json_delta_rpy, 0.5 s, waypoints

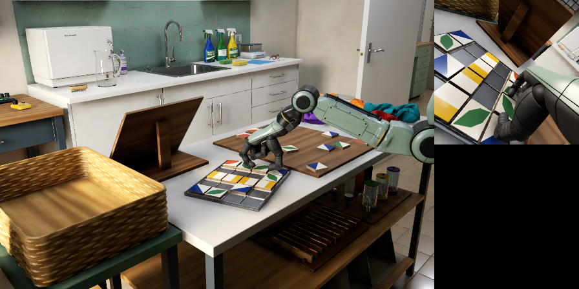R 507 334 14, 0 0 -100, 85 53 0, 26, tips 22 25 130, 22 85 131, 8 54 76, -14 52 68. Base. Camera -402 1028 488, 82 -48 -32, -51 -86 -2

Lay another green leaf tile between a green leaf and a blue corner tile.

{"arm": {"position": {"x": -0.7, "y": -0.6, "z": 2.6}, "grip": 0.25, "thumb": {"thumb_x": 0.0, "thumb_y": -2.2, "thumb_z": 0.1}, "index": {"index_x": 0.1, "index_y": 2.1, "index_z": -0.1}, "middle": {"middle_x": 0.0, "middle_y": -0.4, "middle_z": 0.2}, "ring": {"ring_x": 0.0, "ring_y": 0.1, "ring_z": 0.0}}, "base": {"forward": 0.1, "left": 0.0, "turn_left": 0.0}}
